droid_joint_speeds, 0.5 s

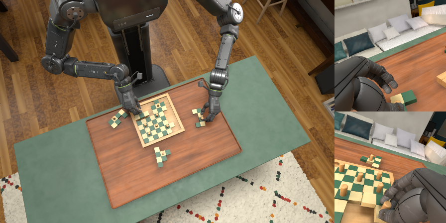R joints -3 38 -48 130 -23 -70 92, 384 -117 65, 29 29 -91, 91 -38 17, 6, tips 13 30 104, 21 48 105, 5 48 106, -8 34 51, -18 34 47. L joints 25 48 -52 97 37 -25 50, 531 161 56, 13 -48 -87, -98 9 -20, 23, tips 12 -22 105, 20 -57 106, 5 -57 105, -8 -34 55, -18 -33 50. Torso joints 792. Base. Camera 742 -147 1008, -30 15 -94, 39 92 3

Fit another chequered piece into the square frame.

[0.00, -0.05, -0.05, -0.09, -0.08, 0.01, -0.03, 1.00, 0.000, 0.000, 0.000, 0.000, 0.000, 0.000, 0.000, 0.000, 0.000, 0.000, 0.000, 0.000, 0.000, 0.000, 0.000, 0.00, 0.00, 0.00, 0.00, 0.00, 0.00, 0.00, 0.72, 0.000, 0.000, 0.000, 0.000, 0.000, 0.000, 0.000, 0.000, 0.000, 0.000, 0.000, 0.000, 0.000, 0.000, 0.000, 0.000, 0.000, 0.000, 0.000]
